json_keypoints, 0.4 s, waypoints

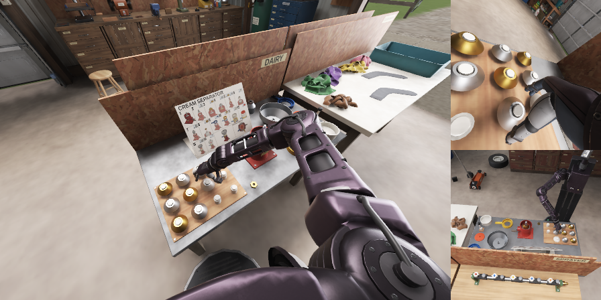R 470 -47 62, -5 -7 -100, 50 86 -9, 81, tips 12 -8 104, 20 87 105, 5 86 105, -8 33 55, -18 33 50. Base. Head -18 50. Camera 124 -26 677, 61 -20 -77, -31 -95 0
{"arm": {"points": [476.0, -38.5, 181.9, 444.9, -90.4, 66.7, 495.0, -3.6, 58.0], "thumb": [12.4, -8.0, 103.9], "index": [20.3, 87.0, 105.1], "middle": [5.0, 86.3, 105.3], "ring": [-8.4, 33.3, 55.2], "little": [-17.7, 33.1, 49.7]}, "base": [0.0, 0.0, 0.000], "head": [-0.313, 0.873]}

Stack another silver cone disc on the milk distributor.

{"arm": {"points": [476.8, -40.2, 135.0, 446.6, -92.3, 19.6, 496.8, -5.5, 11.1], "thumb": [12.6, -8.1, 103.8], "middle": [4.9, 86.4, 105.3], "ring": [-8.6, 33.4, 54.6], "little": [-17.4, 33.1, 49.8]}}
